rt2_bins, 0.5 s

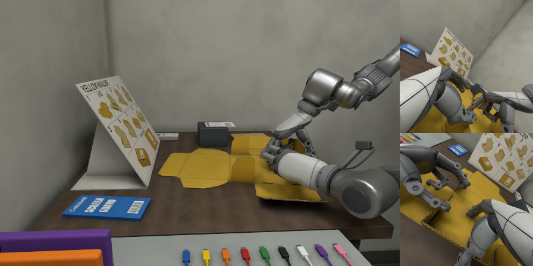R 613 -11 35, -21 -1 -98, 98 3 -21, 104, tips 8 -13 132, 26 112 135, 7 113 135, -11 43 72. L 651 69 84, 7 -98 -17, -98 -4 -18, 57, tips 13 -14 134, 26 -87 136, 7 -88 135, -11 -43 71. Base. Camera 773 759 315, 14 -96 -26, -99 -15 1

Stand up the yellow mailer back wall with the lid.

0 129 128 116 128 128 128 1 128 129 129 128 128 128 128 128 128 128 128 128 153 124 152 132 178 147 112 129 126 128 128 128 128 128 128 128 128 128 128 128 128 128
